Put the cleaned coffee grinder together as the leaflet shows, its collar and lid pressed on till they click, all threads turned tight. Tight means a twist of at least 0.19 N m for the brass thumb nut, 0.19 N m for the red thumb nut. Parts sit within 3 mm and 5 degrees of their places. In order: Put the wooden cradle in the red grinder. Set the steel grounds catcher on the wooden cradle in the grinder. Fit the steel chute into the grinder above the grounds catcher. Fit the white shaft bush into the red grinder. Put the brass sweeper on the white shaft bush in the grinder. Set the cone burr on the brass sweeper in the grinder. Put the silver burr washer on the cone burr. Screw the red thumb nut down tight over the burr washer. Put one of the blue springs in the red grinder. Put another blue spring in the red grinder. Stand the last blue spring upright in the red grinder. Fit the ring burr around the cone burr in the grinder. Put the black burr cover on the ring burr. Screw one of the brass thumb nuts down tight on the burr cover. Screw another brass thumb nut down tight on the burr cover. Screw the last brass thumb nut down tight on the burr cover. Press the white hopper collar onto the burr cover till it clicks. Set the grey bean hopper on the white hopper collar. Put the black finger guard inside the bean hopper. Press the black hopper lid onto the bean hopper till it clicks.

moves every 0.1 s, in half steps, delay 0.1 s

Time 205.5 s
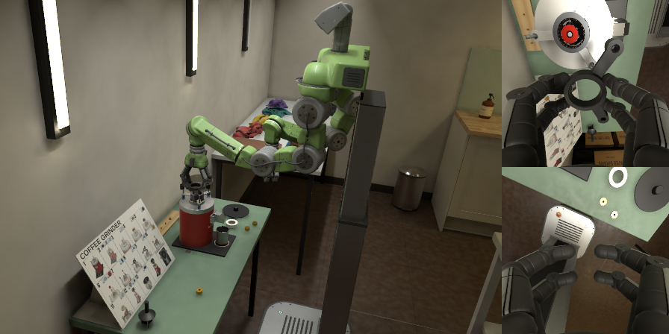C523 R531694676500600500482500598020t519482631i518518630m482518630r482482630e601649703 L454690648498600495595500469040t518528646i518472646m482473646r482527646e522646617

L500524562500492500500
L500520529
L502506508502498502500
hold
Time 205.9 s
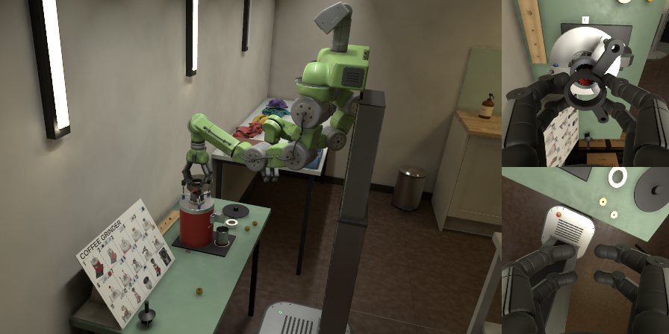C523 R531694676500600500482500598020t519482631i518518630m482518630r482482630e601649703 L454694663499600494597499475040t518528646i518472646m482473646r482527646e518646625

hold
L503502495502500502500t500497499r500495499
L503506497t500498500i500505499m500505499r500496500
L503514497i500504499m500504499r500497500
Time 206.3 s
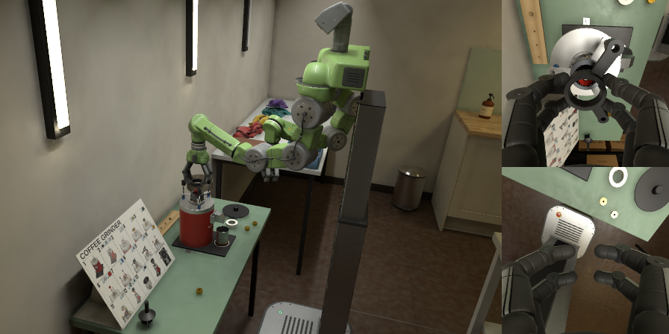C523 R531694676500600500482500598020t519482631i518518630m482518630r482482630e601649703 L454694662499600495597500475040t518528646i518472646m482473646r482527646e518646625

L502516498t500498500m500503499
L502512498i500503499m500502499r500497499
Lt500498499
Li500502500m500502500
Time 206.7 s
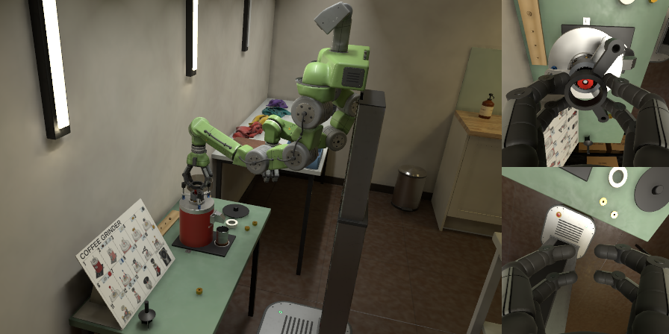C523 R531694676500600499482500598020t519482631i518518630m482518630r482482630e601649703 L454697662499600495597500475041t518529647i518472646m482472646r482528647e519648624

Lt500499500r500498500
L502500500e496510501
L502512500e496516501
L502524500e500514500
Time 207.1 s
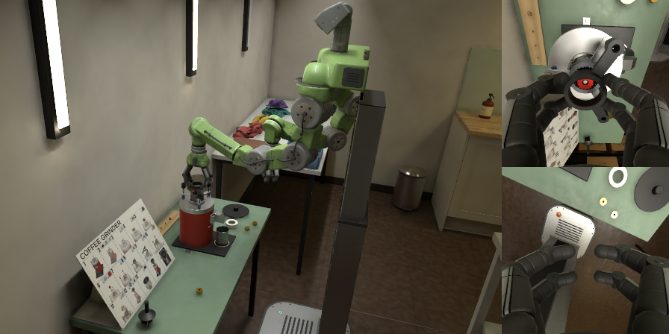C523 R531694676500600500482500598020t519482631i518518630m482518630r482482630e601649703 L454697662498600495597500475042t518529647i518472646m482472646r482529647e519649624

L502528498
L502526498
L502516498
hold
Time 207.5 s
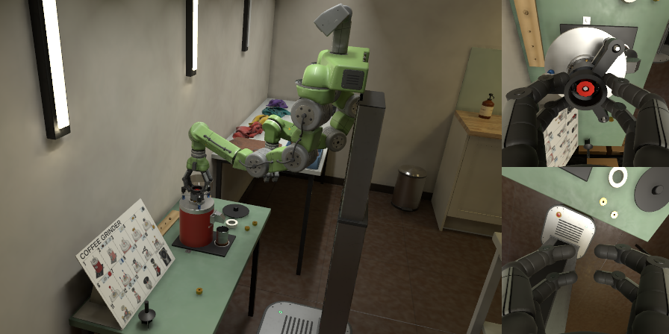C523 R531694676500600499482500598020t519482631i518518630m482518630r482482630e601650703 L454703662499600495597500475042t519529647i518472646m482472646r482529647e519651624

hold
Li500502500m500501500
Lt500499500i500501500r500499500
Lt500501500i500499500m500499500r500501500
Lt500502500i500499500m500499500r500502500
Lt500503500i500498500m500498500r500502500
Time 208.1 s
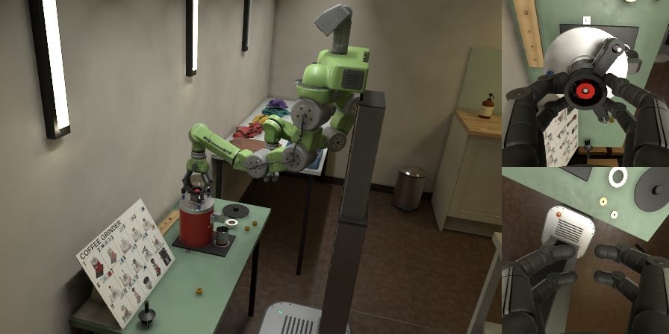C523 R531694676500600500482500598020t519482631i518518630m482518630r482482630e601650703 L454704662498600495597500475043t519530647i518471647m482471647r482529647e519652624

Lt500503500i500497500m500497500r500503500
Lt500503500i500496500m500496500r500504500
hold
Lm500497500
